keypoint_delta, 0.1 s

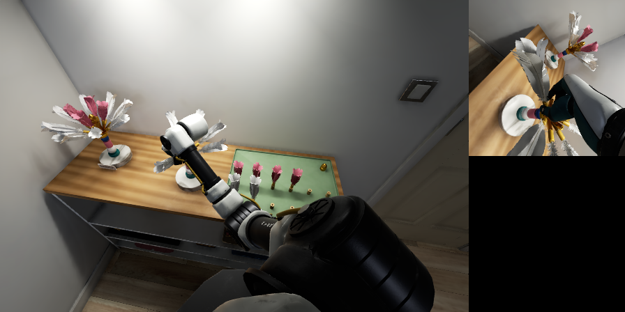R -214 549 521, 7 96 26, -97 0 25, 0, tips 15 37 124, 16 58 125, 7 44 66, -10 42 60, -22 40 54. Base. Head -46 46. Camera 1552, 0 72 69, 100 0 0

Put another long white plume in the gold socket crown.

R511499499493501502492501497t501505498i501495499m500500500r500500500l501500500 B500500500
